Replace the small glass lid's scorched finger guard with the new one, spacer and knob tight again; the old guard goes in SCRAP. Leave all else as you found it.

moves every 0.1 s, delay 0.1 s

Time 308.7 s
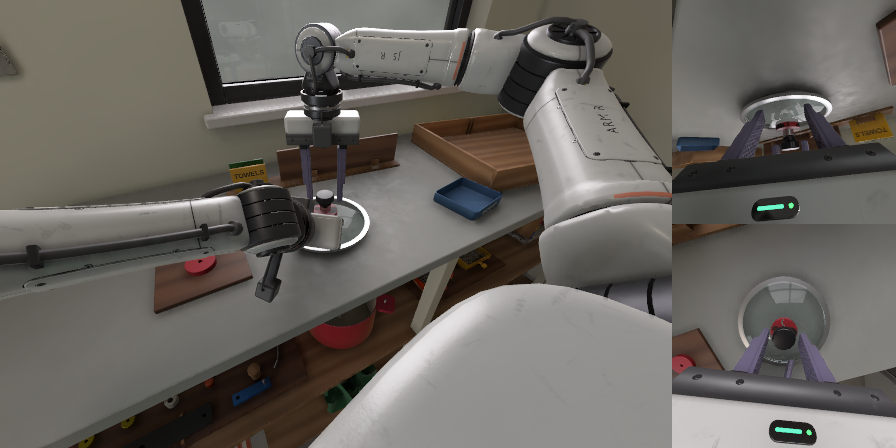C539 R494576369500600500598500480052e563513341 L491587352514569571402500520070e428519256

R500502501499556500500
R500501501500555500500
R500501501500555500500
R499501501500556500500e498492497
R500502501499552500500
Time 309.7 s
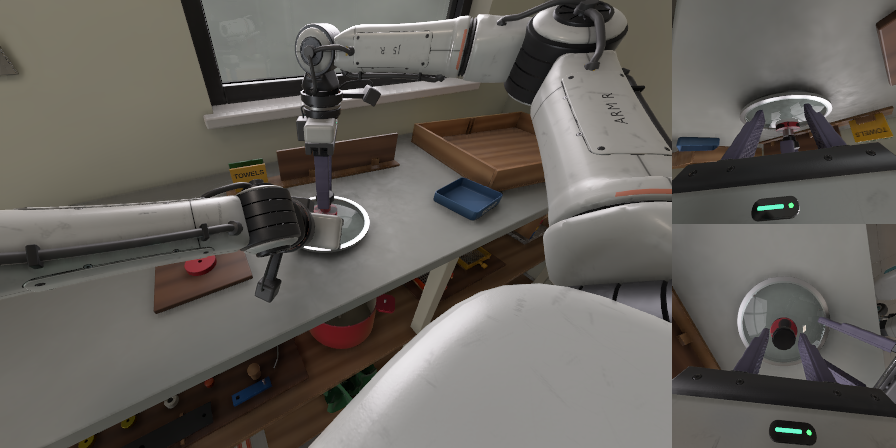C539 R494577369500600500493500400052e563509339 L491587352514569571402500520070e428519256

R500501501500499500460
R500501501500499500460
R500501501500500500460
hold
R500501501500500500460
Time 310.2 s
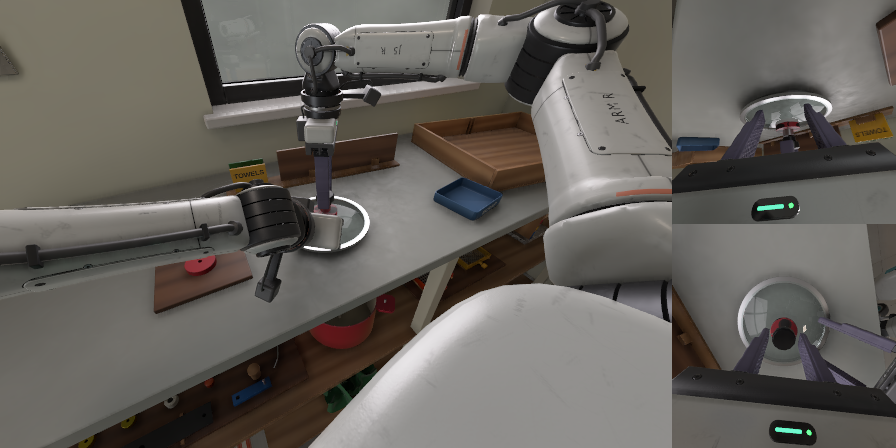C539 R494577369500600500494500400043e563509339 L491587352514569571402500520070e428519256

R500501501499500500490
R500501501499496500490
R499501501500477500490
R499501501500457500500
R500501501500447500500
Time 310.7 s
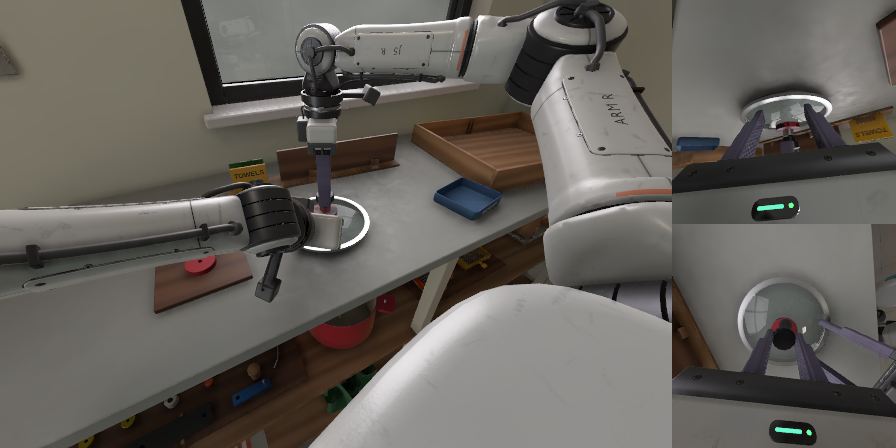C539 R494577369500600500508500400038e563509339 L491587352514569571402500520070e428519256

R500501501500444500500e500502501
R500500501500444499500
R500500501500444499500
R500500501500445500500
R500500501500445500500
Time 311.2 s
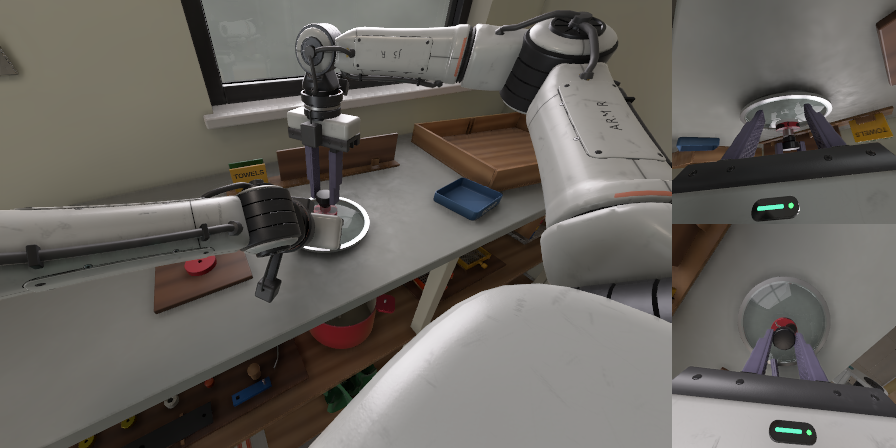C539 R494577369500600500593500464038e563513341 L491587352514569571402500520070e428519256

R500500501500444500500e499502501
R500500501500444500500
R500500501500444500500
R500500501500445500500
R500500501500445500500
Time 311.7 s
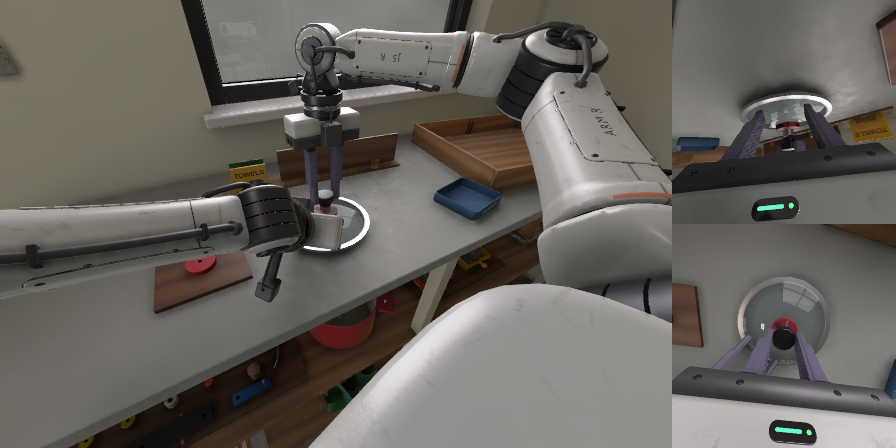C539 R494577369500600500578500563038e563515341 L491587352514569571402500520070e428518256

R500500501500444500500e501501500
R500500501500444500500
R500500501500444500500
R500499501500444500500
R500499501500445500500
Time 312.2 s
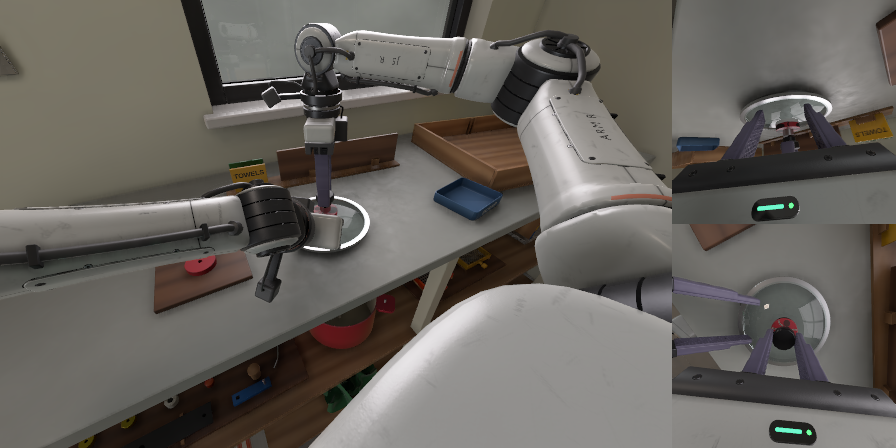C539 R494577369500600500485500599038e563517342 L491587352514569571402500520070e428519256

R500499501500445500500e500501500
R500499501500444500500
R500499501500444500500
R500499501500444500500e499501501
R500499501500444500500
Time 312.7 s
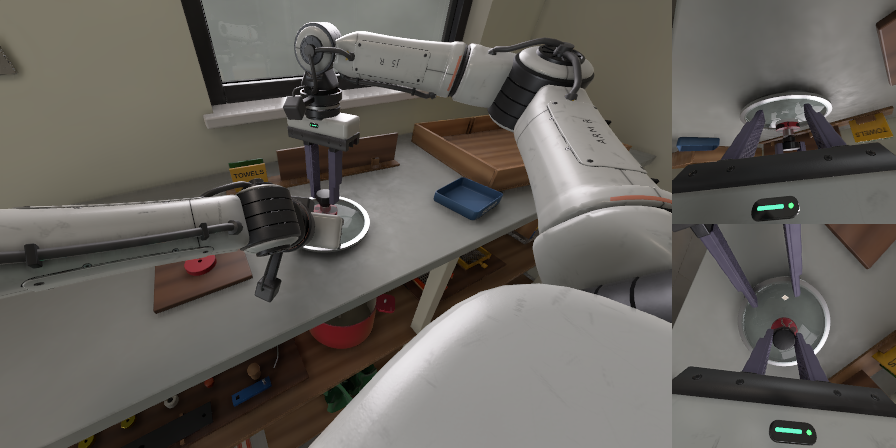C539 R494576369500600500407500537038e563519342 L491587352514569571402500520070e428518256

R500499501500445500500
R500499501499445500500
R500499501499444500500e499500500
R500499501500444500500
R499499501500449500500
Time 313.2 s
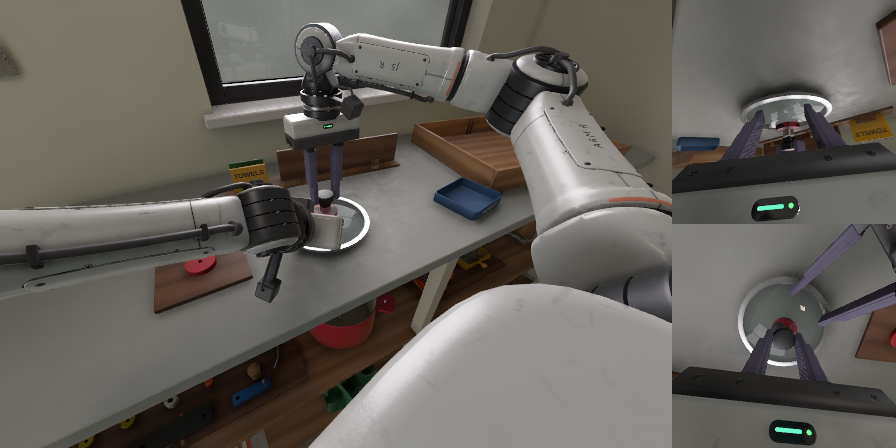C539 R494577369500600500415500447038e563520343 L491587352514569571402500520070e428519256

R499499501499468500500
R499499501500488500500
L500511499
hold
R500499501499500500514
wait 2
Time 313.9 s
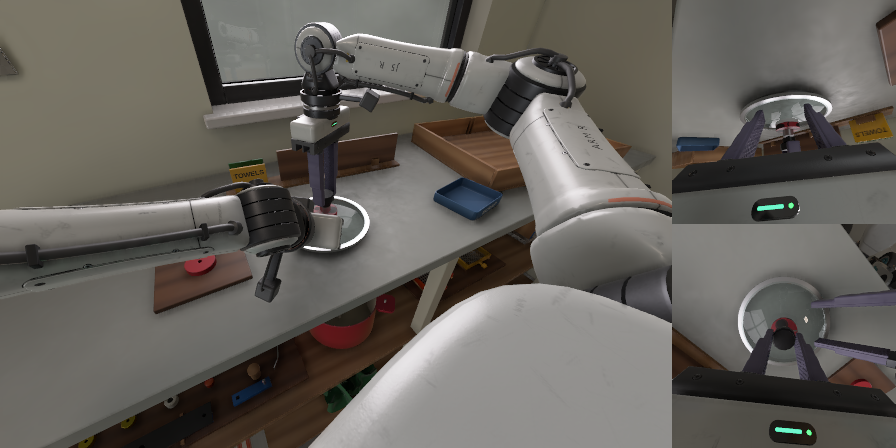C539 R494576369500600500451500413038e563521343 L490587352514569571402500520070e428519256

hold
hold
hold
R500502501500504500500
R500501501500523500500
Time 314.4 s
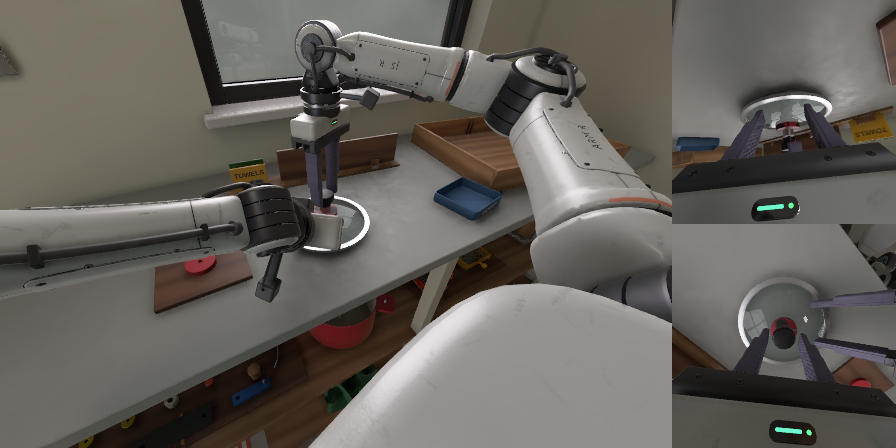C539 R494576369500600500451500413052e563521343 L491587352514569571402500520070e428519257

R500501501500544500500e500496499
R500501501500553500500
R500501501500555500500
R500502501499556500500
R500502501499556500500e500495499
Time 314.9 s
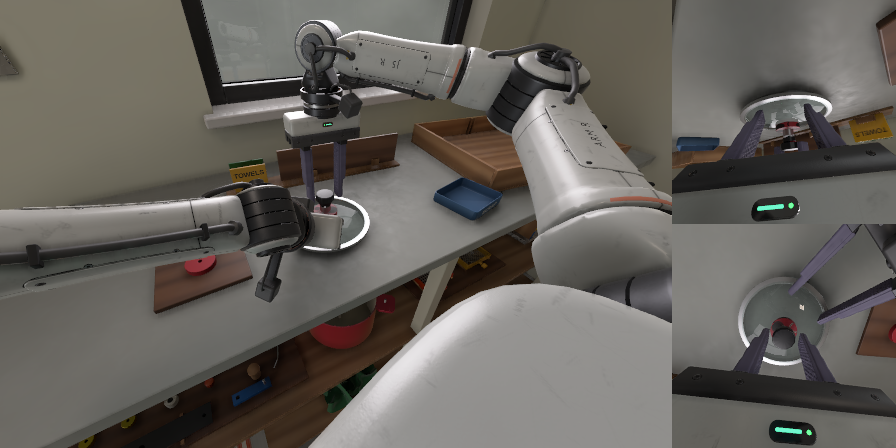C539 R494576369500600500402500480052e563520343 L491587352514569571402500520070e428519256

R500502501500556500500
R499500501500555500500
R500501501500555500500
R500501501500556500500e501495498
R500501501500556500500
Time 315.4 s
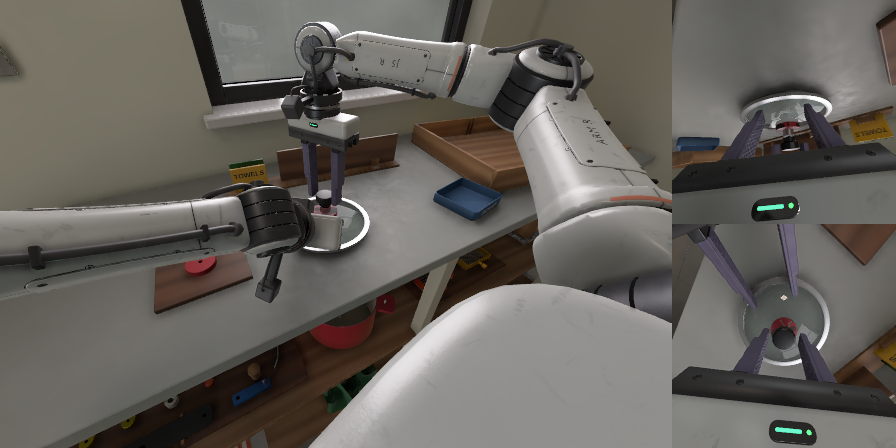C539 R494576369500600500433500574052e563518342 L491588352514569571402500520070e428519257

R499501501500555500500
R500502501499555500500
R500501501500556500500e501495498
R500501501500556500500
R499501501500555500500
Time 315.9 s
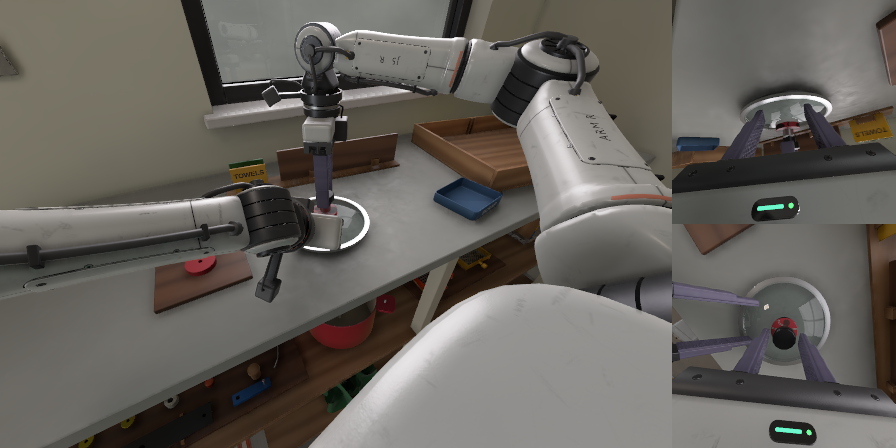C539 R494576369500600500531500595052e563516342 L491587352514569571402500520070e428519256

R500501502500555500500
R500501502500556500500e500494498
R500501501500556500500
R500501501500556500500
R500502501500555500500
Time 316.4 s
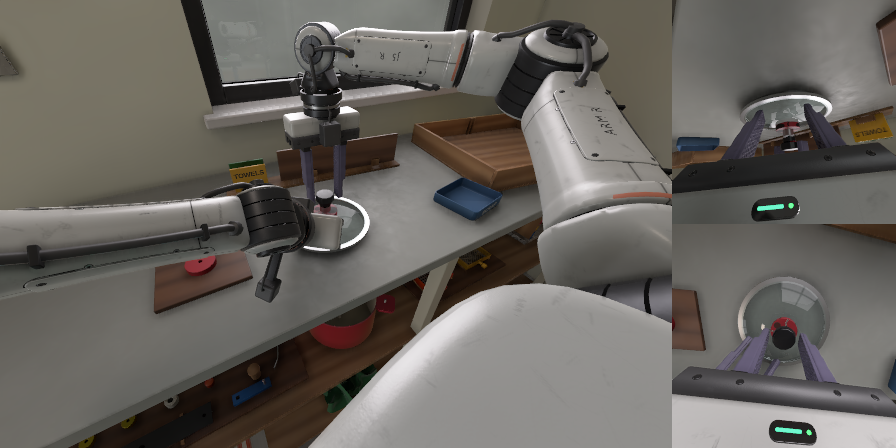C539 R494576369500600500598500521052e563514341 L491587352514569571402500520070e428519256

R500502501500555500500e500494498
R500501501500556500500
R499501501500556500500
R499502501500555500500
R500501501500555500500e499493497
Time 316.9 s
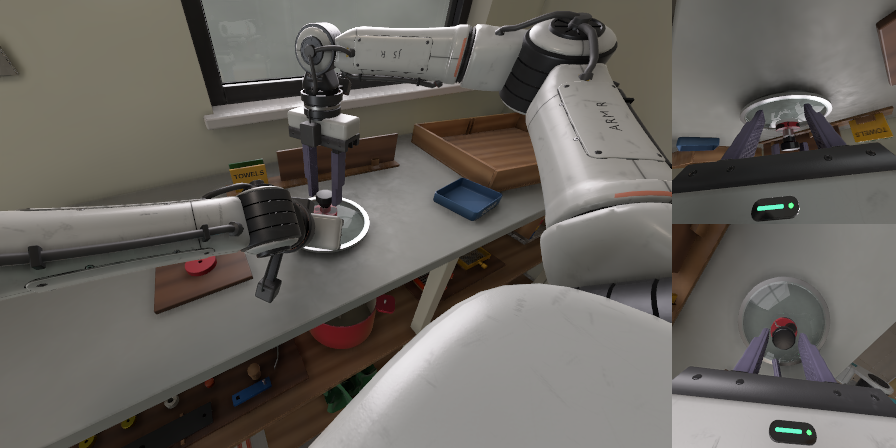C539 R493577369500600500568500426052e563512340 L491587352514569571402500520070e428519257

R500501501499555500500
R500501501499551500500
R500501501500532500500
R500501501500512500500
hold
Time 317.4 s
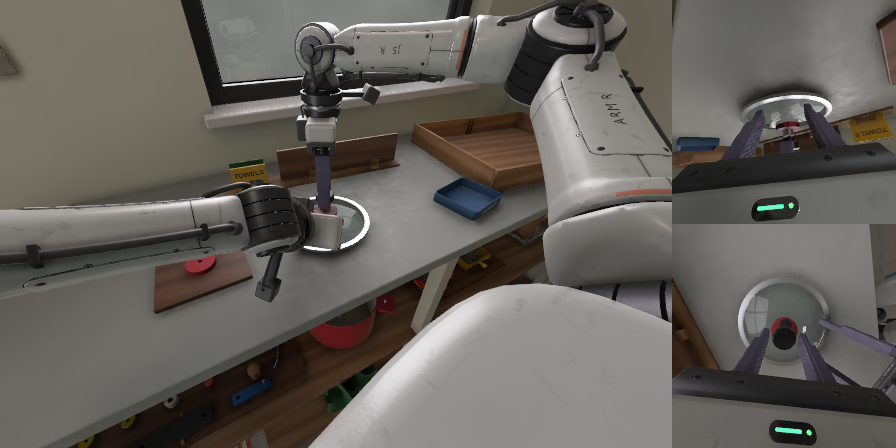C539 R494576369500600500496500400052e563509339 L491587352514569571402500520070e428519256

hold
R500501501500499500460
R500501501500500500460
R500501501500500500460
hold
R500501501499500500460
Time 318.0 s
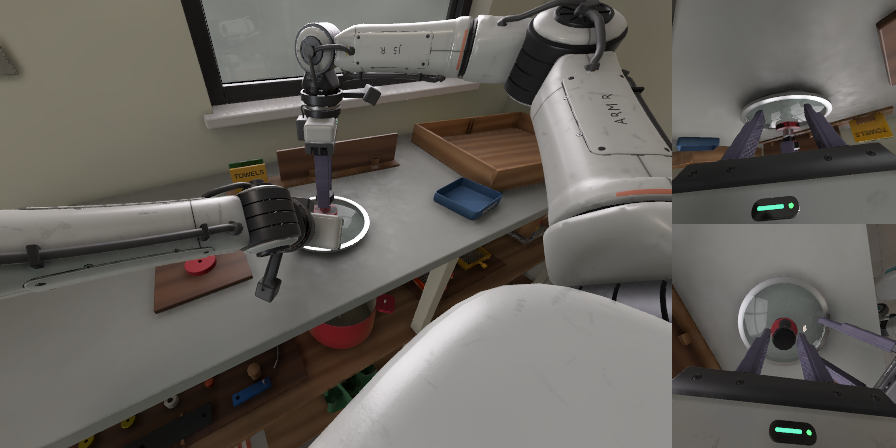C539 R494576369500600501494501400038e563509339 L491587352514569571402500520070e428519256

R499501501499500500490
R499501501500496500490
R500501501500477500490
R500501501499457500500
R500501501500447500500e500502501
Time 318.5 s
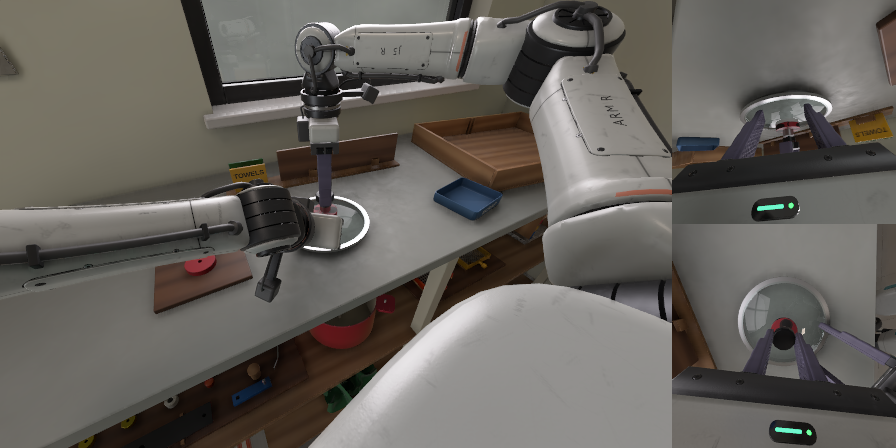C539 R494576369500600500527500404037e563510340 L490587352514569571402500520070e428519256

R500501501500445500500
R499500501500444500500
R500500501500444500500
R500500501500444500500
R500500501500444500500e499504502
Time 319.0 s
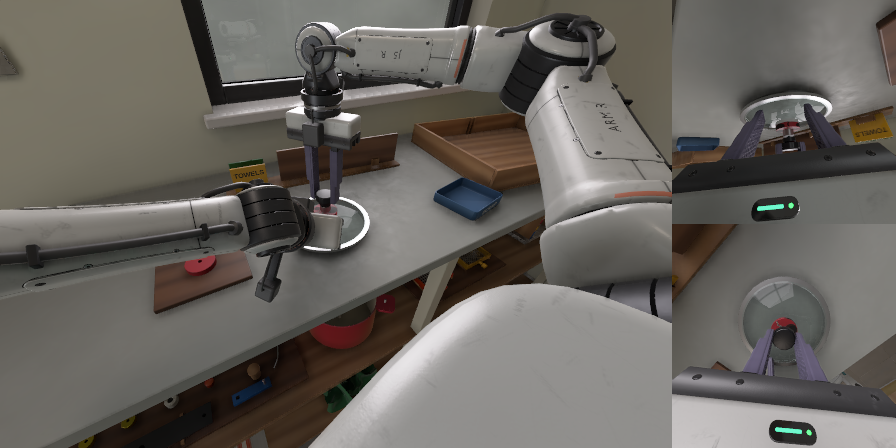C539 R494576369500600500593500464037e563512340 L491587352514569571402500520070e428519256

R500501501500445500500
R499501501500445500500
R500501501500444500500e499502501
R500501501500444500500
R500501501500445500500
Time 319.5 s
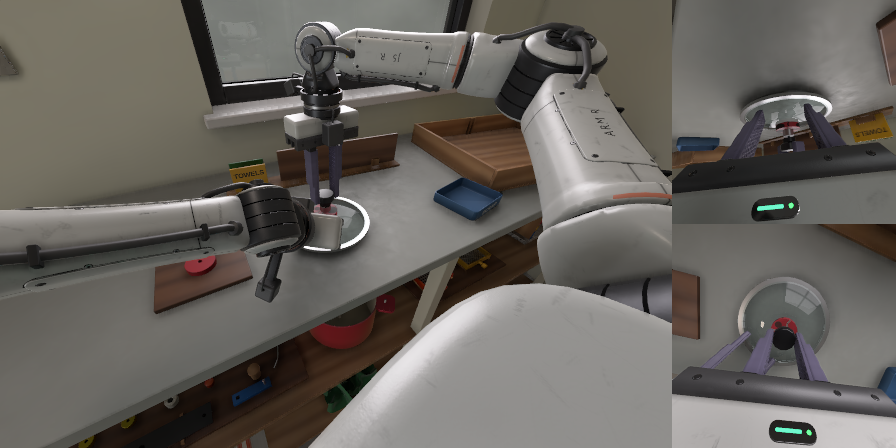C539 R494576369500600500578500563037e563515341 L491587352514569571402500520070e428519256

R500501501500445500500
R500500501500444500500
R500500501500444500500e499501501
R500501501499444499500
R499501501500445499500
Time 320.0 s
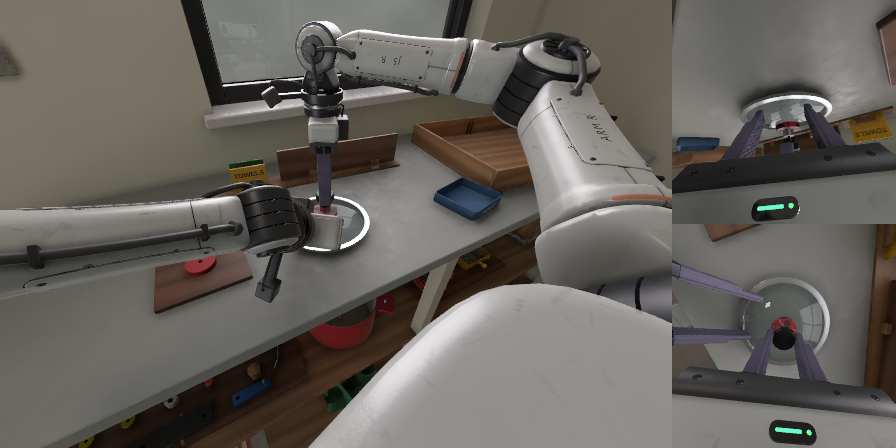C539 R494576369500600500474500597037e563517342 L491587352514569571402500520070e428519256

R499501501500445500500
R500500501500444500500e501502500
R500500501499444500500
R500501501499444500500
R500501501500445500500e499502501
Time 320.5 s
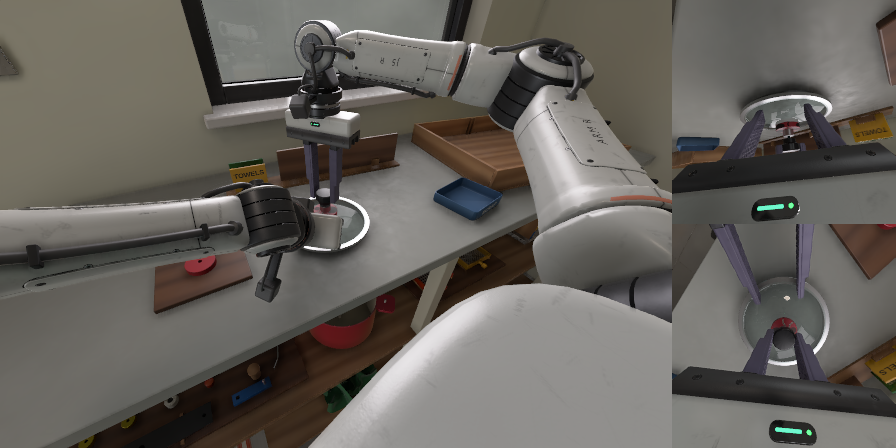C539 R493576369500600500404500527037e563519343 L490587352514569571402500520070e428519256

R500501501500445500500
R500500501500444500500
R500501501500444500500
R500501501500445500500e500500500
R500501501500449500500
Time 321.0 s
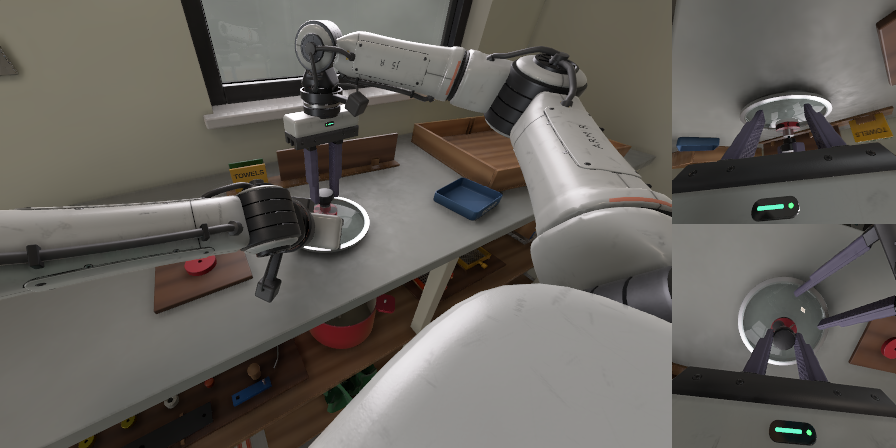C539 R494576369500600500421500438037e563521343 L491587352514569571402500520070e428519256

R500500501500468500500
R500501501
R500501501500498500500
hold
hold
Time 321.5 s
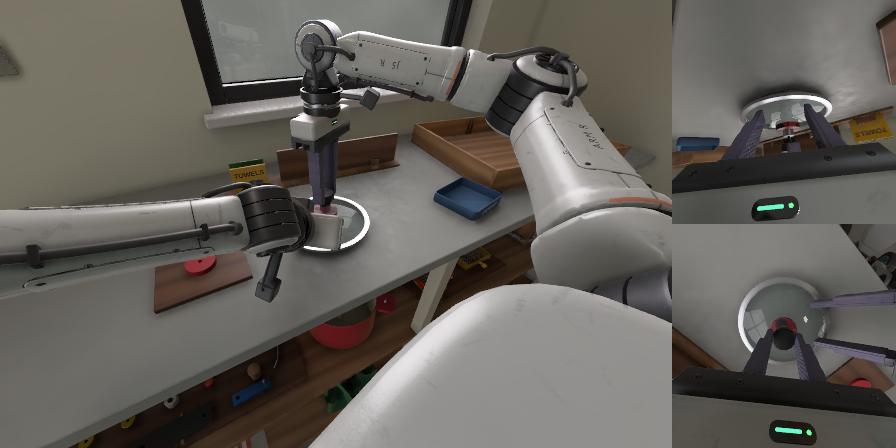C539 R494576369500600500451500413037e563521343 L491587352514569571402500520070e428519256

R499496501500502500500
R497491502500504500500
R486490503500507500500
R472493504499511500500
R460498506500515499500
